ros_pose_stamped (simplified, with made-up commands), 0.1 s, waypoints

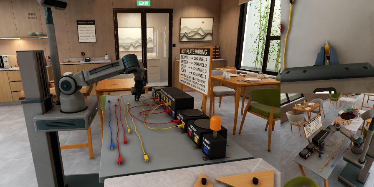R 464 399 20, -12 48 -87, 97 24 0, 12. Base. Camera 434 -1094 441, 4 97 -24, 100 -5 -3
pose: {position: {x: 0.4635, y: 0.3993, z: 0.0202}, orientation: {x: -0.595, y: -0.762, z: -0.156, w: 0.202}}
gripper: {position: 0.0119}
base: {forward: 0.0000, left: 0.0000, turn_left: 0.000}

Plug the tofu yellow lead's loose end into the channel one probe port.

pose: {position: {x: 0.4633, y: 0.3992, z: 0.0206}, orientation: {x: -0.599, y: -0.759, z: -0.157, w: 0.202}}
gripper: {position: 0.0000}
base: {forward: -0.0001, left: 0.0000, turn_left: 0.000}
